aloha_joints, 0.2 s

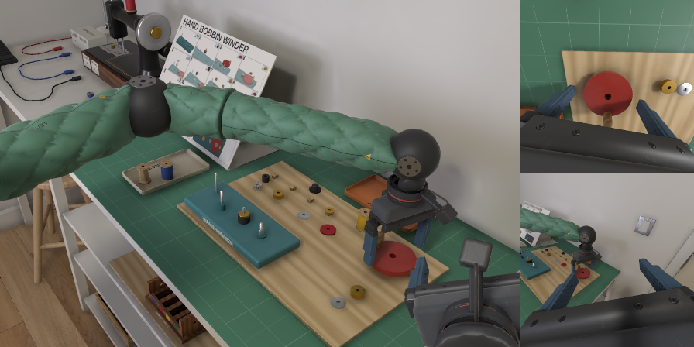R joints 14 56 20 138 -114 60 -10, 627 -396 300, 89 42 -17, 45 -79 43, 110. L joints 93 6 -92 73 -87 88 -42, 851 -182 48, 0 0 -100, -95 32 0, 110. Torso joints 499. Camera 129 -547 716, 59 60 -54, 71 -70 1
[1.618, 0.112, -1.612, 1.278, -1.519, 1.543, -0.729, 1.00, 0.238, 0.974, 0.350, 2.415, -1.991, 1.048, -0.167, 1.00, 0.499]

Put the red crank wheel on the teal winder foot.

[1.603, 0.114, -1.620, 1.281, -1.532, 1.528, -0.727, 1.00, 0.237, 0.974, 0.351, 2.415, -1.991, 1.048, -0.167, 1.00, 0.499]
